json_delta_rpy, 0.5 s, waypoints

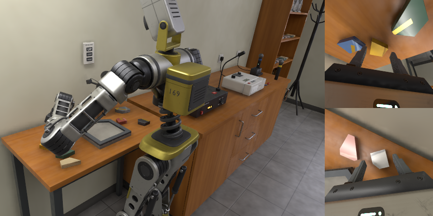R 542 -49 851, 31 21 -93, 56 -83 0, 72. L 420 294 850, 28 19 -94, -53 85 1, 64. Base. Camera -509 835 1502, 50 -76 -41, -80 -58 11

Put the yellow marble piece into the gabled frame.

{"right": {"position": {"x": 0.1, "y": 0.2, "z": 0.0}}, "left": {"position": {"x": 0.8, "y": 1.7, "z": -22.9}}, "base": {"forward": -0.2, "left": 0.0, "turn_left": 0.0}}
